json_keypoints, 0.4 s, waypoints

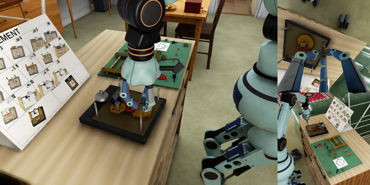R 367 386 135, 0 -1 -100, 21 98 -1, 11, tips 0 -14 145, 11 6 146, -12 7 146. Base. Camera 240 786 500, 25 -75 -61, -95 -31 -1
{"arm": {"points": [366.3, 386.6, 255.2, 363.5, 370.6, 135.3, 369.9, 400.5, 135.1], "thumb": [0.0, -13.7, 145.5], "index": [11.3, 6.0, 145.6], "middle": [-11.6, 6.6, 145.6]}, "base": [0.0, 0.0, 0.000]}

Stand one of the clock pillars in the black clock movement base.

{"arm": {"points": [365.9, 386.8, 244.9, 364.6, 375.9, 125.0, 368.8, 395.5, 124.8], "thumb": [0.0, -7.5, 142.4], "index": [2.3, 1.9, 140.6], "middle": [-2.8, 1.7, 140.8]}, "base": [-0.2, -0.1, 0.000]}
